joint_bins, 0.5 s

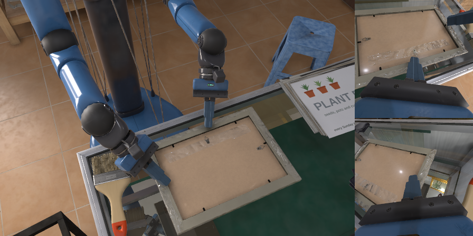R joints -6 19 83 26 -59 151, 684 -63 39, 62 45 -64, 54 -84 -7, 0. L joints -4 -1 109 17 -63 157, 571 117 34, 67 -32 -67, -43 -90 -1, 0. Torso joints 817. Camera 969 -144 772, -51 21 -84, 39 92 0

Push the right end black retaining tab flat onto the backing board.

121 129 125 123 132 134 1 128 128 128 128 128 128 1 128
